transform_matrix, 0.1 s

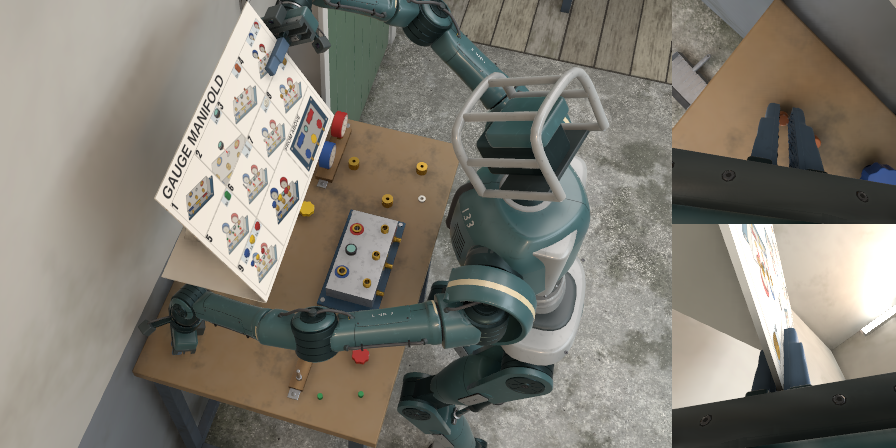R 519 23 641, -3 100 0, -87 -2 50, 3. L 674 336 25, 26 14 -96, 48 -88 0, 11. Base. Camera 80 984 1784, 17 -51 -85, -95 -30 -1
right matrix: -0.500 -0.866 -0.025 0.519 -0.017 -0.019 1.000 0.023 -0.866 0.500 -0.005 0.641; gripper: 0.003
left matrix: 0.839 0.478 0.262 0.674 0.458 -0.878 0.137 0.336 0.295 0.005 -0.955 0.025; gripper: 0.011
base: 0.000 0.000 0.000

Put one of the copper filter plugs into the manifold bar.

right matrix: -0.500 -0.865 -0.025 0.518 -0.005 -0.026 1.000 0.023 -0.866 0.500 0.009 0.643; gripper: 0.000
left matrix: 0.839 0.477 0.262 0.649 0.457 -0.879 0.136 0.313 0.295 0.006 -0.955 0.040; gripper: 0.000
